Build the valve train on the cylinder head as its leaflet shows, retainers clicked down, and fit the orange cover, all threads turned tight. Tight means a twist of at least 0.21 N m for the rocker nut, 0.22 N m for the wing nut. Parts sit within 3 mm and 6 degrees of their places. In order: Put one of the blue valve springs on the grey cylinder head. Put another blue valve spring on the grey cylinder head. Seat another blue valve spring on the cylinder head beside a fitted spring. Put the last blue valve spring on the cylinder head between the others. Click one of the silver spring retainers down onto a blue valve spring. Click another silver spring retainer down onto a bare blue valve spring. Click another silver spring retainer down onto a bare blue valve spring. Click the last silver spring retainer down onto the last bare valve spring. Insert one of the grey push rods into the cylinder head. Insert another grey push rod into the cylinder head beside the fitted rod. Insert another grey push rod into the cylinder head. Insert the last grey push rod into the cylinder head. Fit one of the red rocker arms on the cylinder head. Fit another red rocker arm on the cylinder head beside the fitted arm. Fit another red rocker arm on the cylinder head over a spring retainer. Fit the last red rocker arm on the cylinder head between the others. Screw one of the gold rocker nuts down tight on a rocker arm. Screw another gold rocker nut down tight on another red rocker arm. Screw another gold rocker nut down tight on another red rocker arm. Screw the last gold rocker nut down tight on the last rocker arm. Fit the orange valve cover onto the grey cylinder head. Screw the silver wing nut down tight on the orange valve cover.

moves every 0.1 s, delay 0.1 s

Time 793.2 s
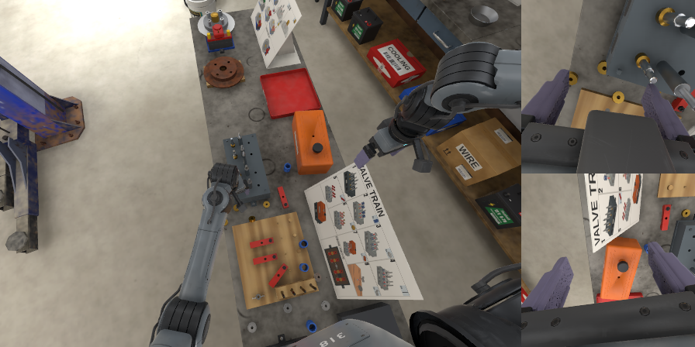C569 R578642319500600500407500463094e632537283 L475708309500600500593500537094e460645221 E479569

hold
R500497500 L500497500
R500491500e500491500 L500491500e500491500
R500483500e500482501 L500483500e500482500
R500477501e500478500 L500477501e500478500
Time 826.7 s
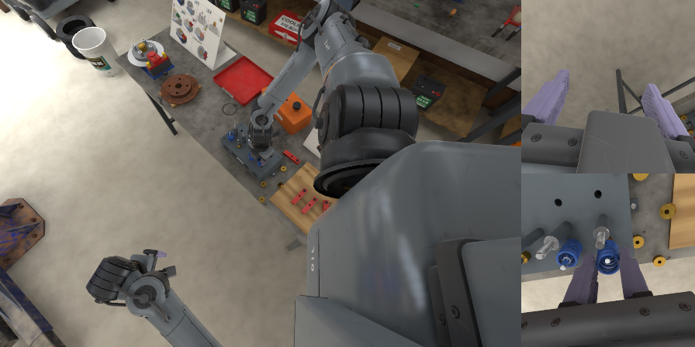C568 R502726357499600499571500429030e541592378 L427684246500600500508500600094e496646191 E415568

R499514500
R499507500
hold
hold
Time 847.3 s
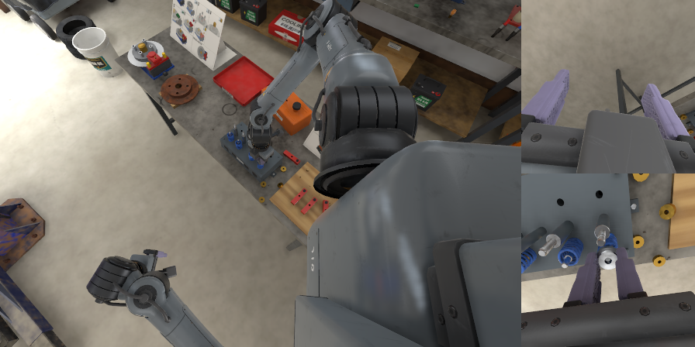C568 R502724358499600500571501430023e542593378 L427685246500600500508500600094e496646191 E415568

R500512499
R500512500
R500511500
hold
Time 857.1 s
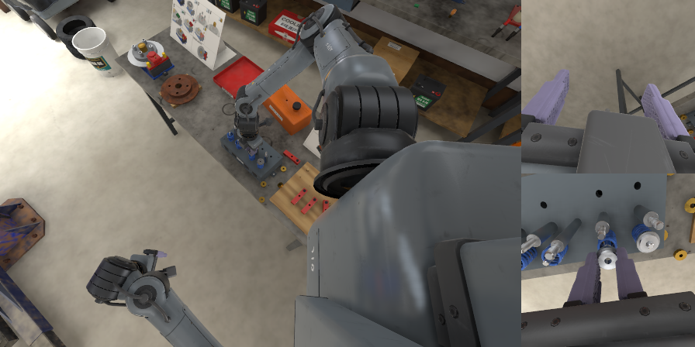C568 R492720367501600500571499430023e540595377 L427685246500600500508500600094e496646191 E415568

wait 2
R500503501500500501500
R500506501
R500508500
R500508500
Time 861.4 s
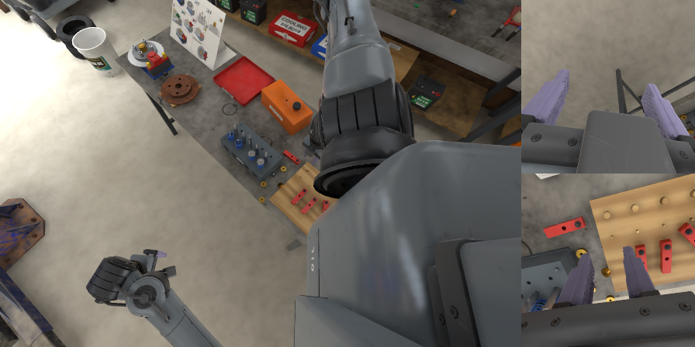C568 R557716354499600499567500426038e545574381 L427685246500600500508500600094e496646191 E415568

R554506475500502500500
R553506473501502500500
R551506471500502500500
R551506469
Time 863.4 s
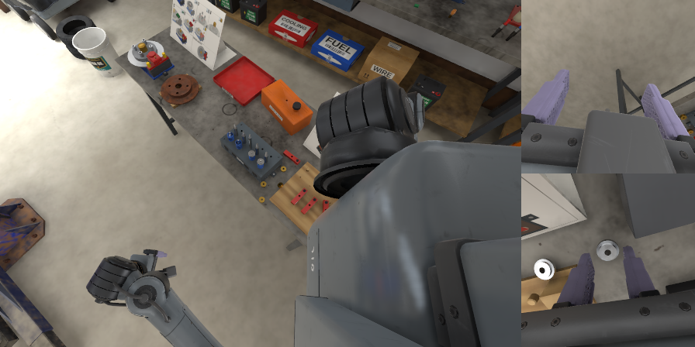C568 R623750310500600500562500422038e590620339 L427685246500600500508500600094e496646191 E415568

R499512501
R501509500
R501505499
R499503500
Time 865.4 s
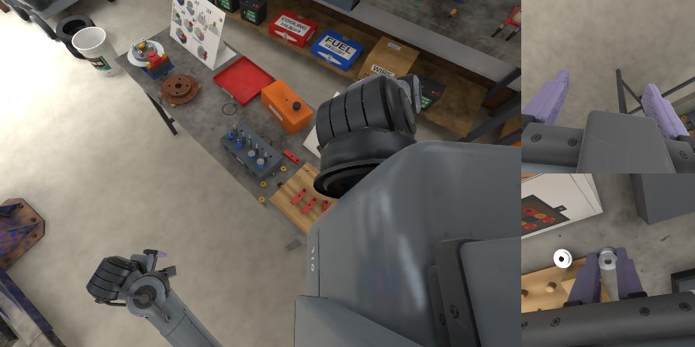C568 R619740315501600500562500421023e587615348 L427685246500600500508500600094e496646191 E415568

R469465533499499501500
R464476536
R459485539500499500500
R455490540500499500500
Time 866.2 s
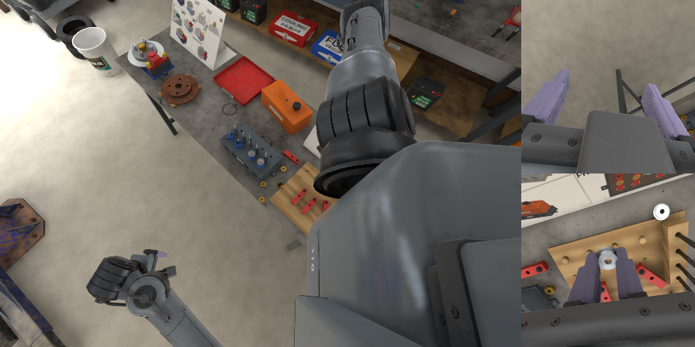C568 R583722348500600500564500423023e560588376 L427684246500600500508500600094e496646191 E415568

R450490534
R449490532499499500500
R448490531500499500500
R448489529500498500500
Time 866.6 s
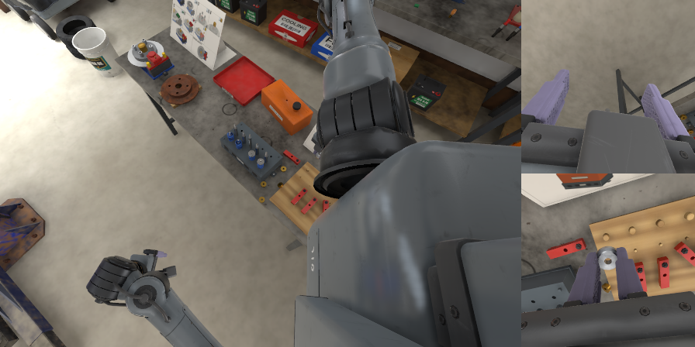C568 R561717363500600500566499425023e547576381 L427684246500600500508500600094e496646191 E415568

R447489527
R446490526500499500500
R445490524500498500500
R445489523
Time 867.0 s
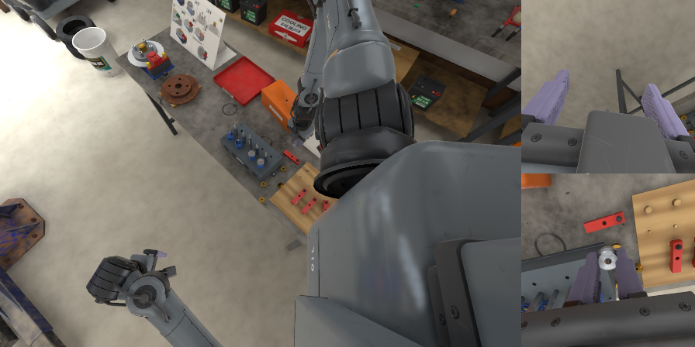C568 R537713375500600500568499426023e540568381 L427684246500600500508500600094e496646191 E415568

R444489521500499500500
R443490519
R442490517500499500500
R442491516500498500500
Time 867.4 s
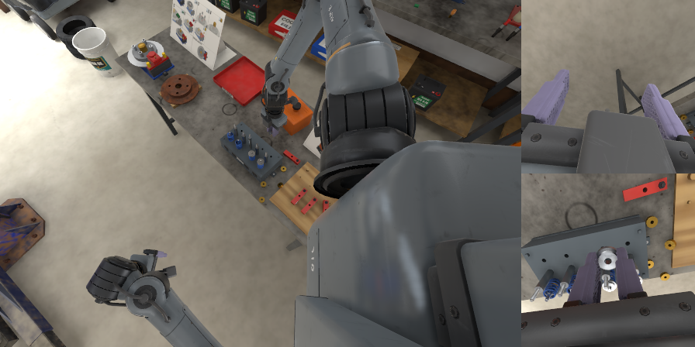C568 R512708384500600499569499427023e539567381 L427684246500600500508500600094e496646191 E415568

R442493515
R444501512501499500500
R447512510
R450521508
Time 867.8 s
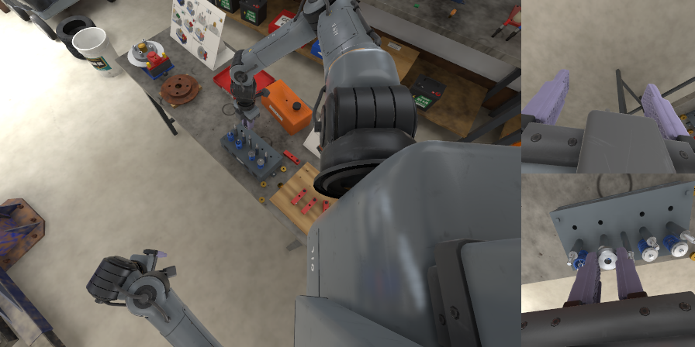C568 R486706390500600500570500429023e540583380 L427684246500600500508500600094e496646191 E415568

R453526506
R465526503500499500500
R480524501
R492516502
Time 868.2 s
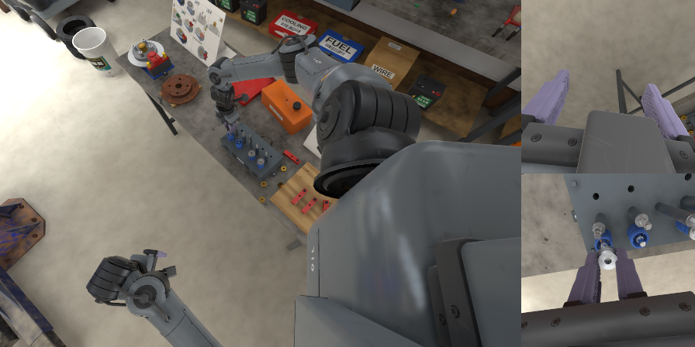C568 R468717392500600498571499429023e528607371 L427684246500600500508500600094e496646191 E415568

R498508502
R501503502501500500500
hold
hold
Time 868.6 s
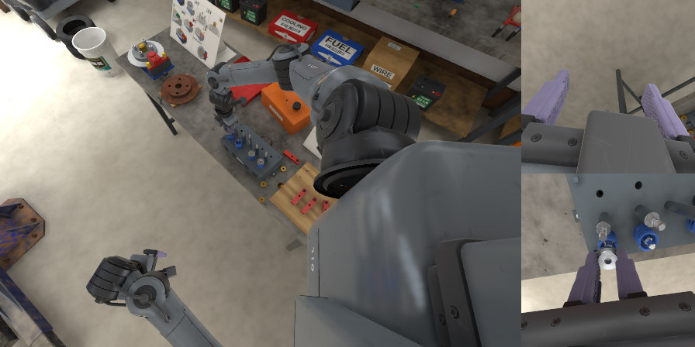C568 R467721393500600500571500429023e524611369 L427684246500600500508500600094e496646191 E415568

R500500500
hold
R500503500
R500506499
R500507499
R500509500
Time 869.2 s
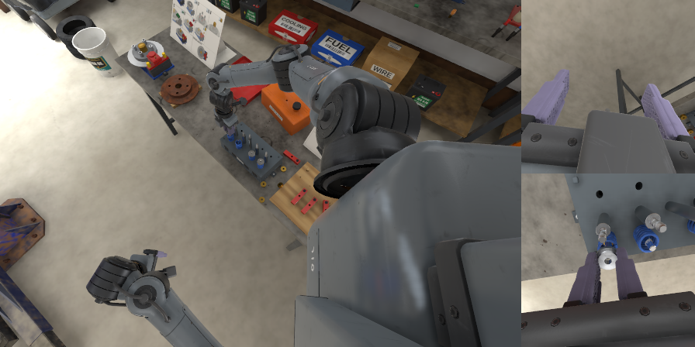C568 R467722393500600500571500429023e523612368 L427684246500600500508500600094e496646191 E415568

R500511500
R500511500
R500512500
R500511500
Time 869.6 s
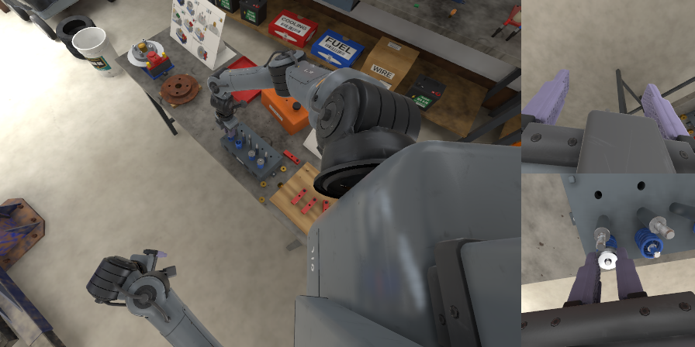C568 R467726393500600499571500429023e521614366 L427684246500600500508500600094e496646191 E415568

R500511499
R500509500501500500500
R500504500
R500499500
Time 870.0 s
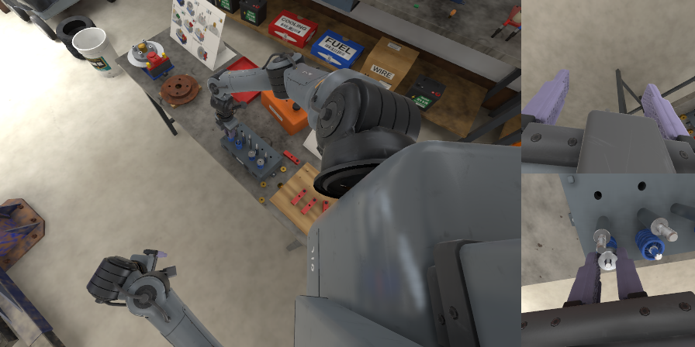C568 R467727393501600499571499429023e520615365 L427685246500600500508500600094e496646191 E415568

R499498500
R499498500
hold
hold
R500500500
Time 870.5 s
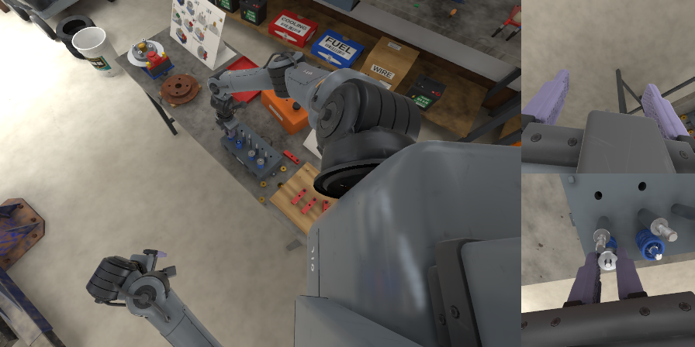C568 R467727393500600500571500429023e521614366 L427684246500600500508500600094e496646191 E415568

hold
hold
hold
R500500500500500500515
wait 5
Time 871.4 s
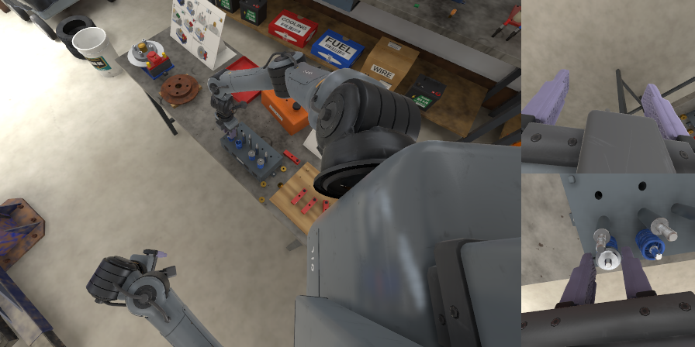C568 R467727393500600500571500429038e521614366 L427684246500600500508500600094e496646191 E415568

R502493499
R506476497500498500500
R515462495500495500500
R525459491499491501500
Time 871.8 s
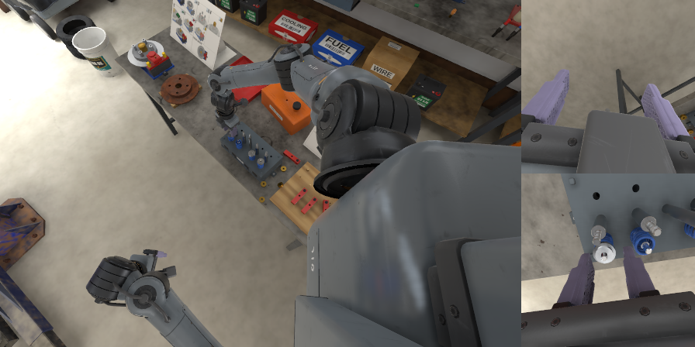C568 R469720392500600500572500431038e525611369 L427684246500600500508500600094e496646191 E415568

R535464485499486500500
R542475481499481500500
R547486478498476501500
R553496475498471501500
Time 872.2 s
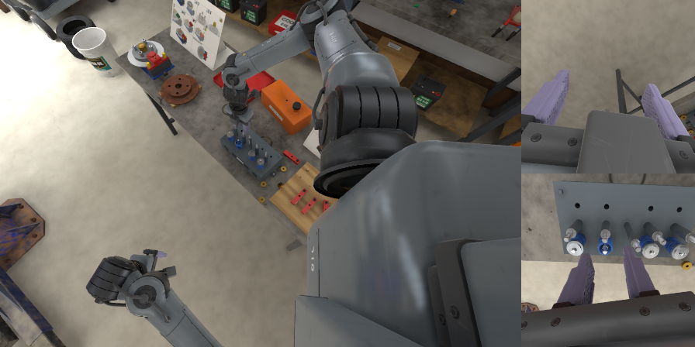C568 R485706385499600500587501451038e539590379 L427684246500600500508500600094e496646191 E415568

R556502474498467501500
R557509474498465501500
R556514475498463502500
R555517476498461503500
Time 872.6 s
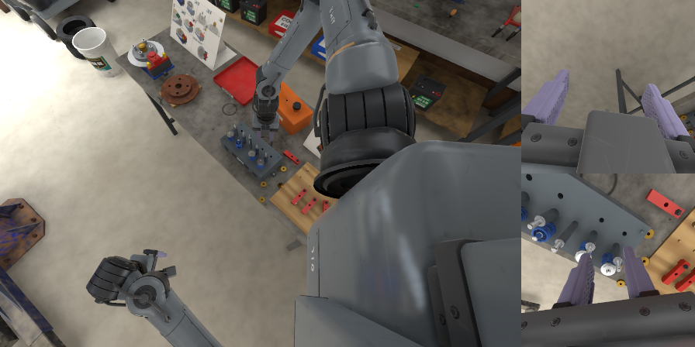C568 R510708374499600497600501500038e539569381 L427684246500600500508500600094e496646191 E415568

R555517476499460503500
R554516476500459503500
R554516475500459504500
R554516476500459504500
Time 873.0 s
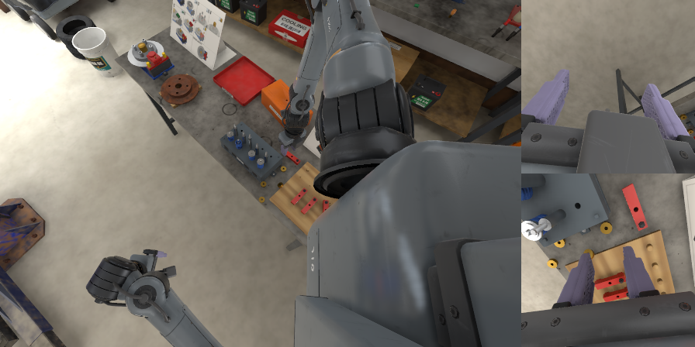C568 R534716363497600495581506559038e541571381 L427684246500600500508500600094e496646191 E415568

R555517476500458504500
R554517476500459504500
R554516476500460504500
R555516475501461504500
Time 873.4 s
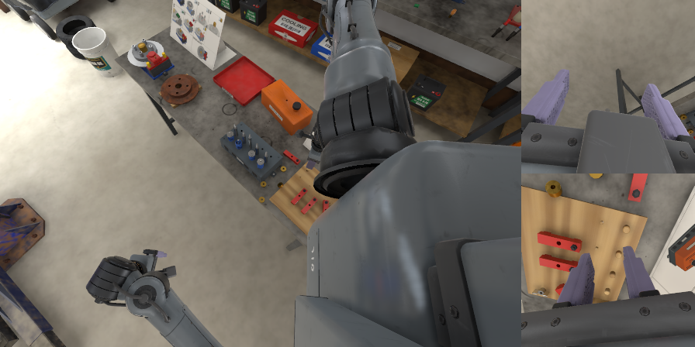C568 R558723352495600492530509595038e550580380 L427684246500600500508500600094e496646191 E415568

R555516475501463504500
R554517475500465504500
R554517476500467505500
R554516476501470504500
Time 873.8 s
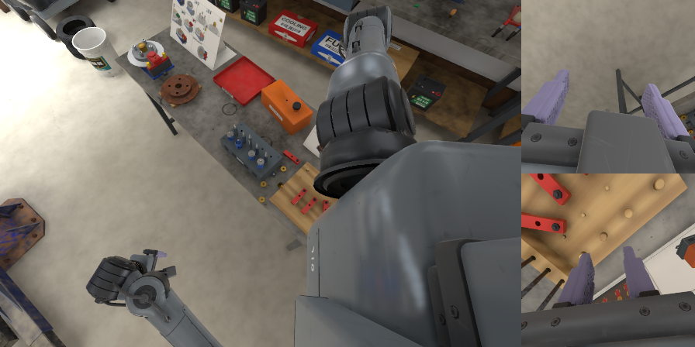C568 R583731341494599489474509596038e563592374 L427684246500600500508500600094e496646191 E415568

R552518477501474503500
R542524481501481503500
R532528485501487502500
R520528490500492501500
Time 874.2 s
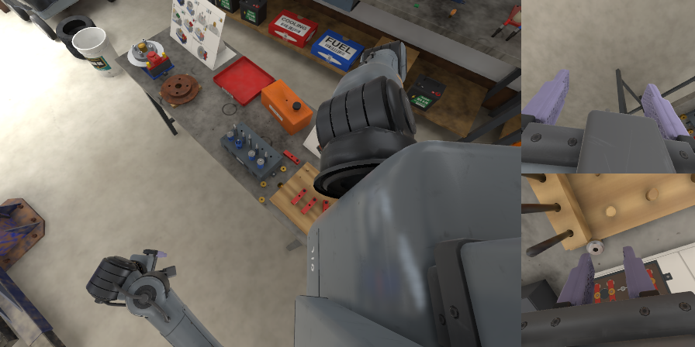C568 R604740332492599488442505581038e576605363 L427684246500600500508500600094e496646191 E415568

R511522494500496500500
R505511498
hold
hold
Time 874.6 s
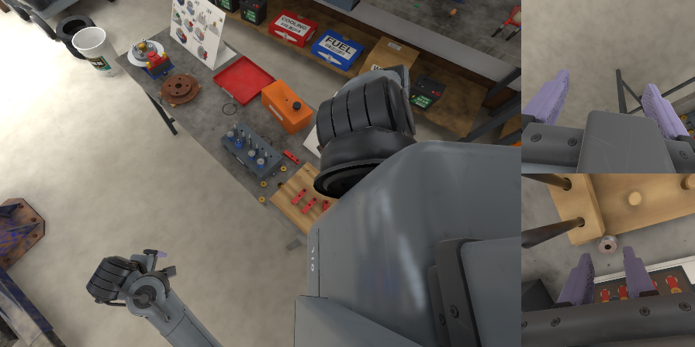C568 R609748329493599488437505578038e581613354 L427684246500600500508500600094e496646191 E415568

hold
R499507499501500499500
R499513499502500499500
R499513498
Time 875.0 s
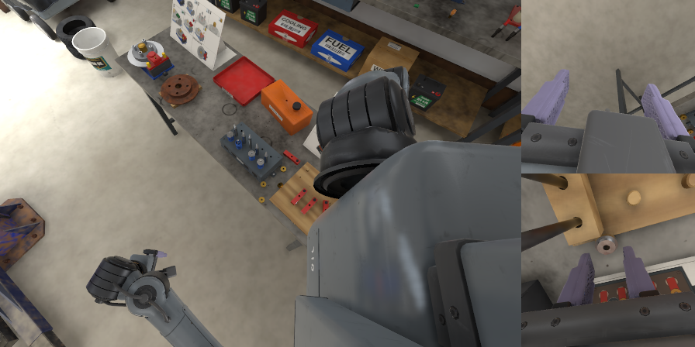C568 R608750329493599489437504578038e580614354 L427685246500600500508500600094e496646191 E415568

R500510499501500499500
R500506500
R499504499
hold
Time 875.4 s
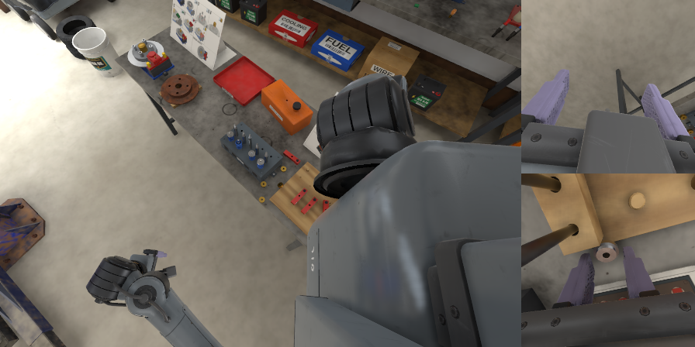C568 R608754329494599490437504578038e581618351 L427684246500600500508500600094e496646191 E415568

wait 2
R501500500500500500462
hold
R500500500
hold
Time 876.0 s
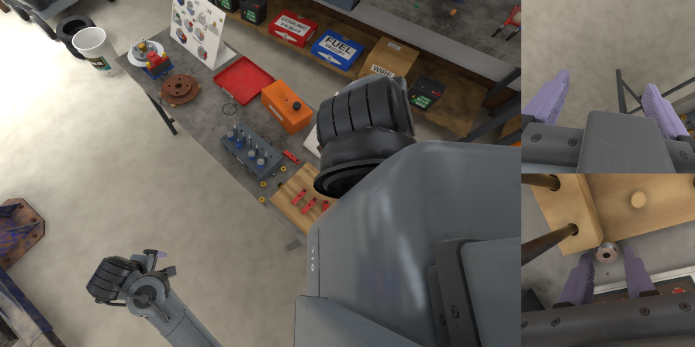C568 R608754329494599490437504578033e581618350 L427684246500600500508500600094e496646191 E415568

hold
hold
R500492502
R500479506500501500500
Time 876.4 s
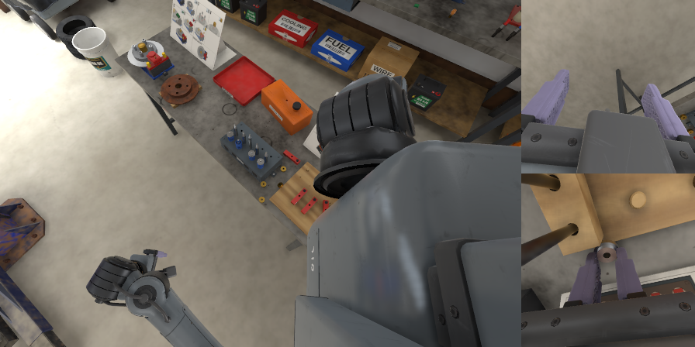C568 R608754329494599490437504578022e581618350 L427684246500600500508500600094e496646191 E415568

R490470513499505500500
R471468516498511499500
R455471518498517498500
R447476519497522498500
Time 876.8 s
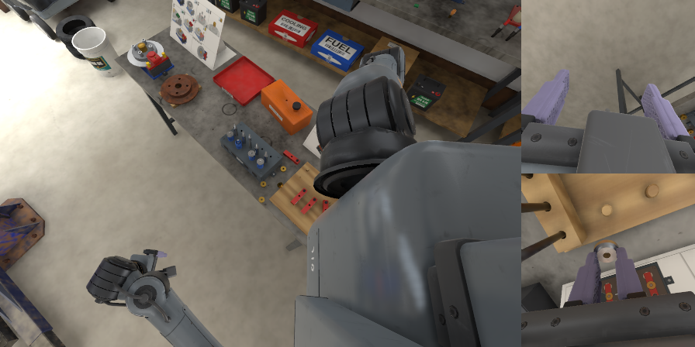C568 R599741335494599490447506585022e576607361 L427684246500600500508500600094e496646191 E415568

R444480520496526498500
R443481522496529497500
R443480522496531496500
R444480521496533495500
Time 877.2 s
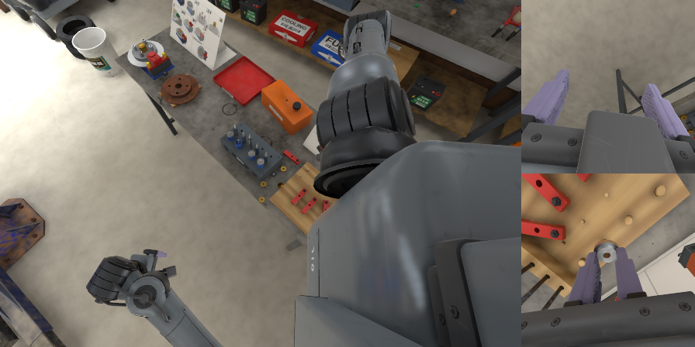C568 R574731344494599487487512598022e563594374 L427684246500600500508500600094e496646191 E415568

R444481521495535495500
R443481521495537495500
R444480521495537494500
R444480522495537493500
